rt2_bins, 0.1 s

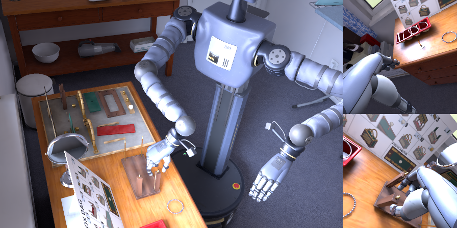R 595 64 132, -2 2 -100, 86 -51 -2, 22, tips 15 21 125, 15 73 126, 6 43 74, -10 42 63, -21 39 59. L 461 420 223, 0 0 -100, -99 17 0, 96, tips 15 12 123, 21 -106 124, 4 -106 125, -13 -107 122, -28 -104 102. Base. Camera 1311 552 1202, -63 -40 -67, -60 79 9

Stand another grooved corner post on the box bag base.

0 127 121 139 128 128 128 197 128 128 128 128 128 128 128 128 128 128 127 128 128 128 128 128 128 128 128 128 128 0 128 128 128 128 128 128 128 128 128 128 128 128 128 128 128 128 128 128
